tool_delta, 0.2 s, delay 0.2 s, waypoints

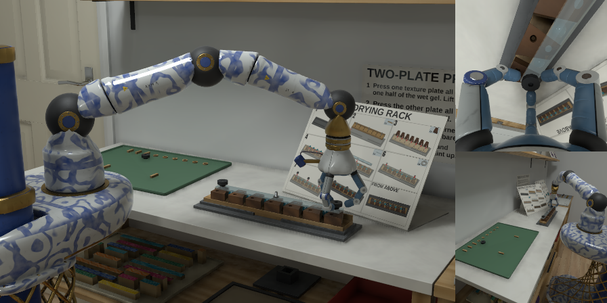R 260 535 1472, 1 100 1, 58 -1 81, 37, tips 0 -27 133, 23 13 133, -23 14 132. Base. Camera 597, 0 26 97, 100 1 0

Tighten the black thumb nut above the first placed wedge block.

R500499500500500397499t500501500i500500500m500500500 B500500500
